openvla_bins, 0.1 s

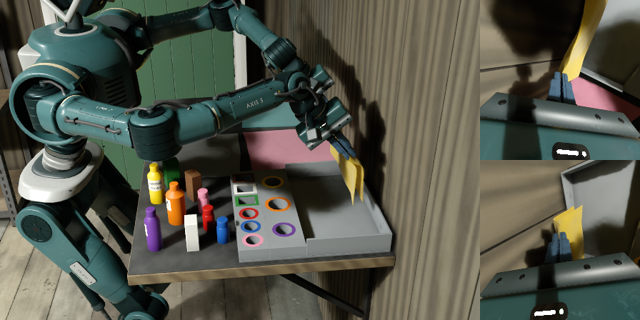R 237 -16 1208, 64 64 43, -76 59 27, 2. L 227 -111 1369, 64 64 42, -76 59 26, 2. Base. Camera 1608, -3 -87 -50

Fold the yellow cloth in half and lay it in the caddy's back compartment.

129 130 126 128 128 128 0 129 130 126 128 128 127 0 128 128 128
